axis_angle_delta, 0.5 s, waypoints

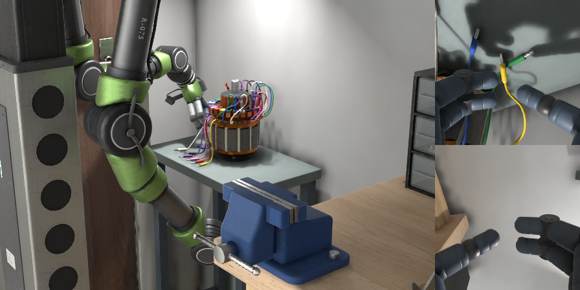R 391 -283 -2, 100 7 0, -7 100 1, 14, tips 0 -16 130, 12 15 131, -12 15 131. L 536 303 52, 22 -35 -91, 75 66 -7, 18, tips 0 18 129, 12 -17 131, -12 -17 131. Base. Camera -619 -1354 672, 55 77 -32, 81 -59 -1

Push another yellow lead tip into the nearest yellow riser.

right position: 0.0 0.0 0.0; thumb: 0.0 0.0 0.0; index: 0.0 0.0 0.0; middle: 0.0 0.0 0.0
left position: 0.2 -1.0 -1.5; rotation: -0.80 -0.30 0.52 22.7; thumb: 0.0 0.0 0.0; index: 0.0 0.0 0.0; middle: 0.0 0.0 0.0
base: 0.0 0.0 0.0
